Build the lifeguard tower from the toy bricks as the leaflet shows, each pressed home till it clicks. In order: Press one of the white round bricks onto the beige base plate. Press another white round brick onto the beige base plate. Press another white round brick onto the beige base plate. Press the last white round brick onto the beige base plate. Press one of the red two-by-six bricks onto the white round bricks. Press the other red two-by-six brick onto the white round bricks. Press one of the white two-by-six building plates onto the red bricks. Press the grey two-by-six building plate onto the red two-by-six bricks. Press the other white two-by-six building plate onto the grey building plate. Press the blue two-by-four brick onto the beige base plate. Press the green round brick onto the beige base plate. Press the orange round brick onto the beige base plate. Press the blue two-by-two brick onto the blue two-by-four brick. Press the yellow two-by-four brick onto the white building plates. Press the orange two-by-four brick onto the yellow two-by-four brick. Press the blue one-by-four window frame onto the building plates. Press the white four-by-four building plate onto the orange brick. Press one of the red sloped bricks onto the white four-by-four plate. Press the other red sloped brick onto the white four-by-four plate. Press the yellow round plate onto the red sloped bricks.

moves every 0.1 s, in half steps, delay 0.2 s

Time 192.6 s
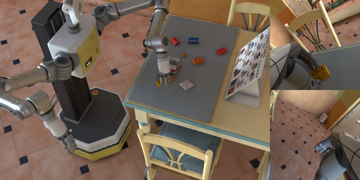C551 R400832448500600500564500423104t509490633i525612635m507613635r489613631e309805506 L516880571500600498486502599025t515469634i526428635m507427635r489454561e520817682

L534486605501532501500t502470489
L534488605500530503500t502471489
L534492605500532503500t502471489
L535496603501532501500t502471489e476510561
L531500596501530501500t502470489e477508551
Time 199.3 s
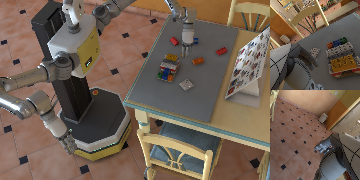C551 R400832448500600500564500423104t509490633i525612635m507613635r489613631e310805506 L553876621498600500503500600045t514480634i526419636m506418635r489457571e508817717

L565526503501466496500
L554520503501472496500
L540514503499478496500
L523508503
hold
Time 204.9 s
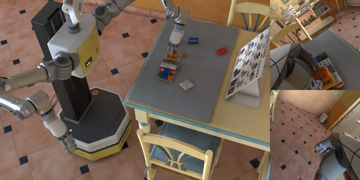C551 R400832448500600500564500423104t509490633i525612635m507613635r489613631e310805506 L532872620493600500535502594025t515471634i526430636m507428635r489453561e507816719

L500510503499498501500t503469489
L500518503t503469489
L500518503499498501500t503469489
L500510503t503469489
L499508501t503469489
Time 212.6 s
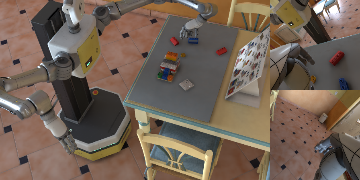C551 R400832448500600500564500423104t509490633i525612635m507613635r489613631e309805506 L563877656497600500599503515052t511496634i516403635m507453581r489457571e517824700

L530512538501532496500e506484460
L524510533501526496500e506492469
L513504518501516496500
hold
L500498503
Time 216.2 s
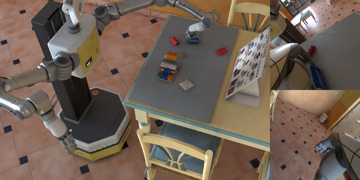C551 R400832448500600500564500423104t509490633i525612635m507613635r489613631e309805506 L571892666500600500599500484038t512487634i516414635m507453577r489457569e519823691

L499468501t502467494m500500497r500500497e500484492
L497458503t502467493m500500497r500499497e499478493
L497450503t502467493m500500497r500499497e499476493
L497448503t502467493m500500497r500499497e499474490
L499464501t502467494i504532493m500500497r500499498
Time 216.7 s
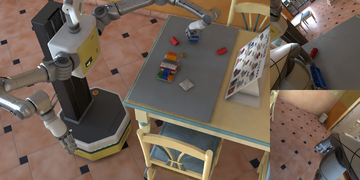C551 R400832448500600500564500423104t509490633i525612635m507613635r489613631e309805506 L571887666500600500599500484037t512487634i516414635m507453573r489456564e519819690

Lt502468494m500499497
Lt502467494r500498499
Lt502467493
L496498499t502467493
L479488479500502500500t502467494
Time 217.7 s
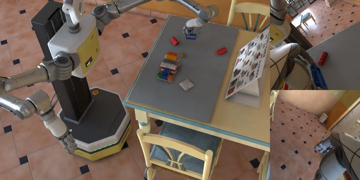C551 R400832448500600500564500423104t509490633i525612635m507613635r489613631e309804506 L564876657500600500598500480038t512487634i517414635m507452568r489453560e517811692

L431464416499512501500t502467494e496472473
L431464416499510501500t502467494e497474466
L431468414499510501500t502468493e499476459
L430474412499510501500t502467493e499478453
L430482412497512503500t502467493e499482448
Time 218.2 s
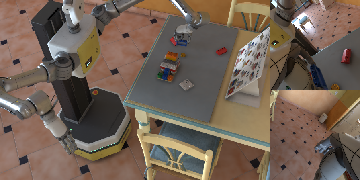C551 R400832448500600500564500423104t509490633i525612635m507613635r489613631e309805506 L547867635500600500596500471038t512487634i517414635m507452568r489453560e515802687

L432494418497512503500t502468494e502490445
L449522438499508501500t502468494e506506455
L466546460499504501500t502468493e510520468
L483554483t502467493e510526482
L492542494t502467493
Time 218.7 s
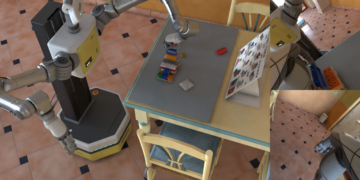C551 R399832448500600500564500423104t509490633i525612635m507613635r489613631e309804506 L530865614500600500592500462038t512487634i517414635m507452568r489453560e514798675

L496522499t502467493
Lt502468494
Lt503468494
Lt503468493
Lt503467493
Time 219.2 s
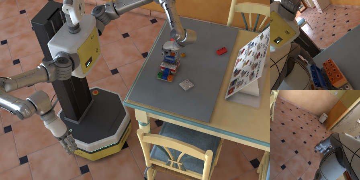C551 R400832448500600500564500423104t509490633i525612635m507613635r489613631e309805506 L528874611499600500592501461038t512487634i517414635m507452568r489453560e516802673

Lt503467493
Lt503468493
L501498504t503468494
Lt503468494
Lt503468494
Lt503467493
Lt503467493
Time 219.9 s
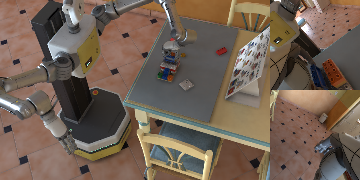C551 R400832448500600500564500423104t509490633i525612635m507613635r489613631e309805506 L528874611499600499592501461038t512487634i517414635m507452568r489453560e516802673

L499504501t503468493
L499516501t503468494
L500520503t503468494
L500514503t503468493
L499508501t503467493
L497508503t503467493
Lt503468494
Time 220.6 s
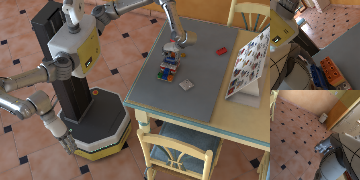C551 R400832448500600500564500423104t509490633i525612635m507613635r489613631e309805506 L529878611499600499592501461038t512487634i517414635m507452568r489453560e517804673

Lt503468494
L500504503t503468493
Lt503468493
Lt503468494
L500502503t503468494
L500498503t503468494
Lt503468494
L501500504499498499500t503468494
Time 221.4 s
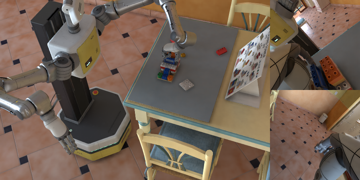C551 R400832448500600500564500423104t509490633i525612635m507613635r489613631e310805506 L528878611499600499592500461038t513487634i517413635m507452568r489453560e517805673

L501502504t504468494
L499506504t504468494
Lt504468494
L500504503t504467493
L500504503t504467493
Lt504467494
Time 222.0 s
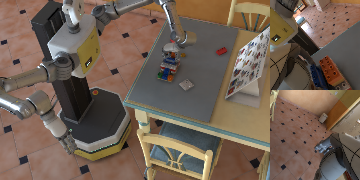C551 R400832448500600500564500423104t509490633i525612635m507613635r489613631e309805506 L529879611500600499592500462038t512487634i517414635m507452568r489453560e517805673

Lt504468494
L499506501t505463492i503536491
L499510501t505462491i503537490
L500512503t505462491
L500514503t505462491e501504493
L500514503t505462491e501502493
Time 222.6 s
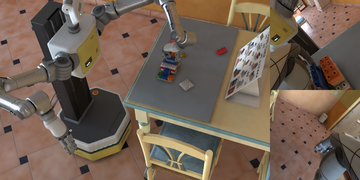C551 R399832448500600500564500423104t509490633i525612635m507613635r489613631e310805506 L529879611500600499592499462037t512487634i517414635m507452568r489453560e517805673

L499516501t505462491
L499518501t505462491
Lt503462491
Lt503462491
Lt503462491
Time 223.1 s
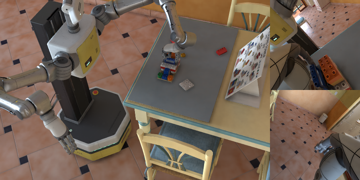C551 R399832448500600500564500423104t509490633i525612635m507613635r489613631e310804506 L529880611500600499592499462038t512487634i516414635m507452568r489453560e517805673

Lt503462491
L500512503t503464492i504535491
L500502503t503465493i504534492
L499498501t501482498i502518498
Lt500500499i499500500
Lt500501500i499500500
Li499500500
L499498504t500500501i500500499
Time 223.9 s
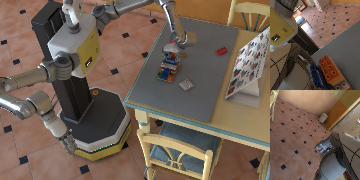C551 R400832448500600500564500423104t509490633i525612635m507613635r489613631e310805506 L529879611500600499592500462040t512488633i516412635m507452568r489453560e517805673

Li500499500
Lt499503500i500495500m500500501
Lt499504500i500494501m500501506r500502505
Li500496500r500503507
Lt500501500m500500507r500503507
L499494501t500499500m500500506r500501506
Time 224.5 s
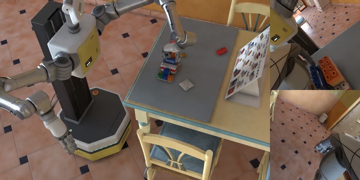C551 R400832448500600500564500423104t509490633i525612635m507613635r489613631e309804506 L529879611500600499592500462046t512492634i516408635m507452570r489454561e517805673

L499482501m500500505
L499466501m500500504r500500503
L500450503m500500502e492478497
L499454501e492478494
L497474503
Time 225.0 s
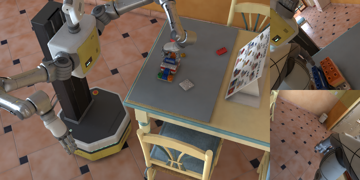C551 R400832448500600500564500423104t509490633i525612635m507613635r489613631e309804506 L529876611500600499592500462047t512492634i516406635m507453579r489457571e516804674

hold
hold
hold
Li500499501
Lt499504500i500495501
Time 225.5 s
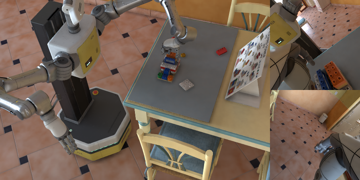C551 R400832448500600500564500423104t509490633i525612635m507613635r489613631e309805506 L529870611500600499592500462047t512492634i516406635m507453580r489457571e515800674

Lt498510500i500488500
Lt498515500i501485499
Lt498514499i501487498
hold
hold
hold
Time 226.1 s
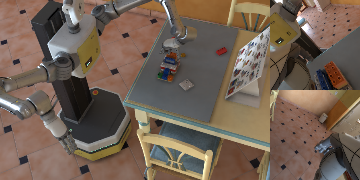C551 R400832448500600500564500423104t509490633i525612635m507613635r489613631e309805506 L529870611500600499592500462071t509508633i517389635m507453580r489457571e515800674

hold
L511502483499486501500t501494501i500502500
L523506466500470503500t501491501i499506500
L527512456500464503500t502489501i500508500
L527516456500464500500t502489500i500505499e506516463
L526518458500464500500t502490499i500503498e504516462
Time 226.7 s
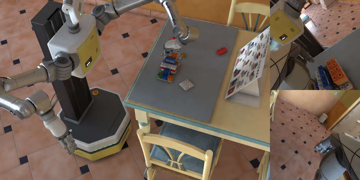C551 R399832448500600500564500423104t509490633i525612635m507613635r489613631e309805506 L531871608499600499596501471064t510505634i517396637m507453580r489457571e516802671

L526518458499464499500t502491496i500504499e504518465
L527520456499464499500t502491492i500507496
L528522458499464499500i500510493
L528524458499464501500t501496495i500510490e510544476
L527524459499464501500t501497496i500504495e513554482
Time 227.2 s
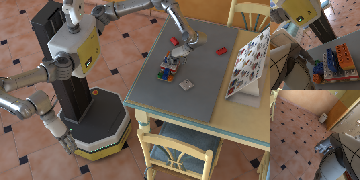C551 R400832448500600500564500423104t509490633i525612635m507613635r489613631e309805506 L538875595499600499600501503043t513488631i516405635m507453580r489457571e517807662

L526526458500464500500t500498499i500500501e509550480
L526526458499464499500t500496500i500503501m500500499r500500499e507544479
L527524456499464499500t500501501i500502498m500501500r499500500e503542480
L527524459499464499500t500500501i500501500m500501500
L521520465500468500500t500496500i500503500m500500499r500500499
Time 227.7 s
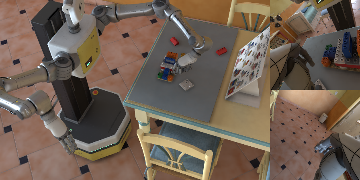C551 R400832448500600500564500423104t509490633i525612635m507613635r489613631e309804506 L545882584497600499594503535034t514483625i516414629m507453580r489457571e519818656

L517514472499476499500t500500499i500500499m500499500r501500500
L510508484499486499500t500499500i500501499
Lt500496500i501504499m500500498r500500498
Lt500491499i501509498m500500496r500500497
Lt500491498r500500497
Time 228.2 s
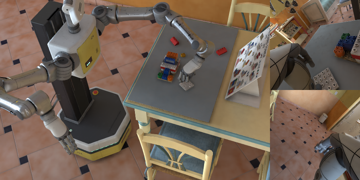C551 R400832448500600500564500423104t509490633i525612635m507613635r489613631e309804506 L550887575497600499583503556031t514482625i517417626m507453580r490457571e519823651

L499504504t500494498m500500497r500500497
L499528504t499507498i499493499m500500504r500500503
L500550506t499510500i499490501
L499550504
L499536504e499518493
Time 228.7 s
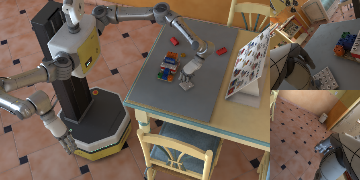C551 R399832448500600500564500423104t509490633i525612635m507613635r489613631e309804506 L551889575498600499582503557019t516474623i517424624m507453576r490457567e520825651

L497520503i500499500
L499510501
hold
hold
Lt500499500i500502498
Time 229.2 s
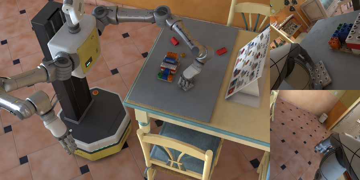C551 R400832448500600500564500423104t509490633i525612635m507613635r489613631e309805506 L551898575498600499582503557033t514483624i517416625m507453580r489457571e520829651

Li500505498
Li500505499
Lt500500501i499500500
Lt500495500i500503499m500500499
Lt501491499i501507498m500500496r500500497
Lt501488498i502510497
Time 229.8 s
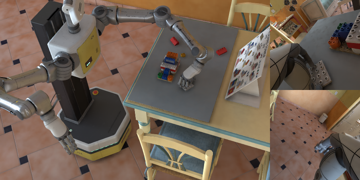C551 R400832448500600500564500423104t509490633i525612635m507613635r489613631e309805506 L551898575498600499582503557032t514484624i516418624m507453580r489457571e520829651

Lt501489499m500500497r500500497
L497494503t501488498m500500497r500500497
L497488503t501488498m500500497r500500497
L497482503t501488497m500500497r500500497
L499478501t501489498m500500497r500499497
